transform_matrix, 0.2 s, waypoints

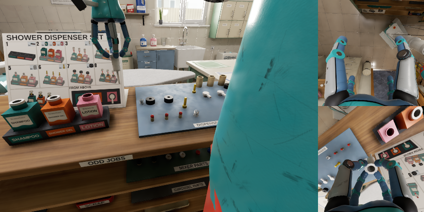R 444 -343 218, 0 0 -100, 86 -52 0, 25, tips 0 -20 122, 20 0 123, 0 19 123, -18 0 123. L 436 285 323, 0 0 -100, 0 -100 0, 126, tips 0 73 123, 73 0 123, 0 -73 123, -73 0 123. Base. Head -58 31. Camera 124 -77 276, 45 -73 -52, -85 -53 0
right matrix: 0.518 0.855 0.001 0.444 0.855 -0.518 -0.002 -0.343 -0.001 0.002 -1.000 0.218; gripper: 0.025; thumb: 0.000 -0.020 0.122; index: 0.020 0.000 0.123; middle: 0.000 0.019 0.123; ring: -0.018 0.000 0.123
left matrix: 1.000 0.000 -0.001 0.436 0.000 -1.000 0.000 0.285 -0.001 0.000 -1.000 0.323; gripper: 0.126; thumb: 0.000 0.073 0.123; index: 0.073 0.000 0.123; middle: 0.000 -0.073 0.123; ring: -0.073 0.000 0.123
base: 0.000 0.000 0.000
head: -1.013 0.541

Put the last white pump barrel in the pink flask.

right matrix: 0.518 0.855 0.004 0.472 0.855 -0.518 0.000 -0.288 0.002 0.004 -1.000 0.220; gripper: 0.010; thumb: 0.000 -0.012 0.119; index: 0.005 0.000 0.117; middle: 0.000 0.006 0.117; ring: -0.004 0.000 0.117
